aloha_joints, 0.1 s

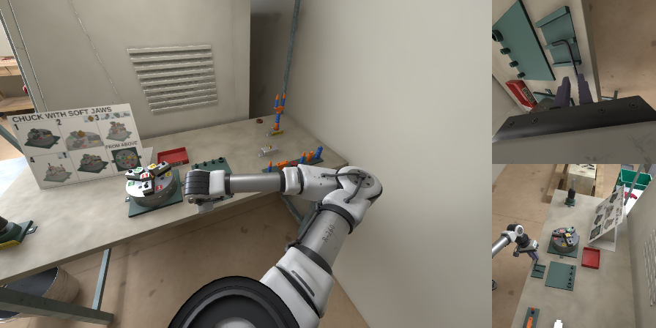R joints 60 93 -89 143 -115 80 -15, 636 79 43, 47 9 -88, -86 -16 -48, 15. Torso joints 609. Base. Camera 252 -14 547, 73 -12 -67, -16 -99 0
[1.046, 1.619, -1.554, 2.488, -2.006, 1.397, -0.264, 0.14, 0.609, 0.000, 0.000, 0.000]

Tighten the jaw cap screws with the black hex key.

[0.984, 1.629, -1.505, 2.386, -1.843, 1.512, -0.139, 0.14, 0.609, 0.000, 0.000, 0.000]
